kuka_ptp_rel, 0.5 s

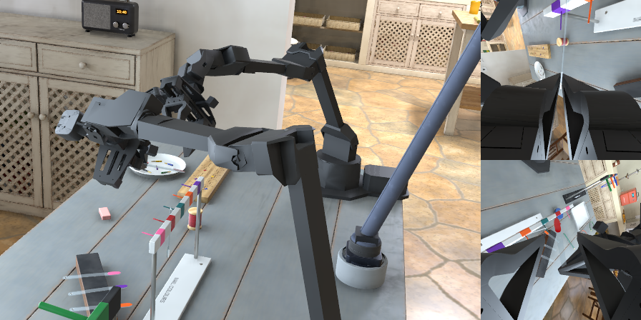R joints 53 33 48 38 58 67, 364 101 1073, -3 81 -58, 41 54 73, 40. L joints 28 18 78 48 72 5, 434 112 1032, -10 -74 -66, 16 64 -75, 1. Camera 119 1146 1473, 12 -92 -36, -98 -16 8

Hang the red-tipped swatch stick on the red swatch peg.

R: PTP_REL {A1 3.36, A2 5.59, A3 -5.41, A4 -5.51, A5 -2.04, A6 -0.38}
R: GRIP(26.1)
L: GRIP(0.0)
